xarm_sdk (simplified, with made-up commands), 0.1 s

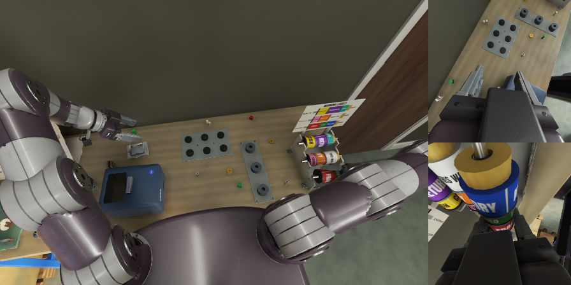R 269 -522 111, 45 55 -71, -84 0 -54, 54. L 500 205 277, 17 -62 -76, -97 -26 -1, 69. Base. Camera 11 -14 904, 53 -9 -85, -16 -99 0
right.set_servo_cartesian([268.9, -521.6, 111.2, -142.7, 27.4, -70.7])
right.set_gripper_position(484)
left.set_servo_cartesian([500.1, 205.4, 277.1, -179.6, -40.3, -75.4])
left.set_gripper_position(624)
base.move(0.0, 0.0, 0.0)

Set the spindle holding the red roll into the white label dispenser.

right.set_servo_cartesian([270.8, -522.0, 111.1, -142.9, 26.1, -71.3])
right.set_gripper_position(403)
left.set_servo_cartesian([500.1, 205.7, 277.0, -179.6, -40.3, -75.4])
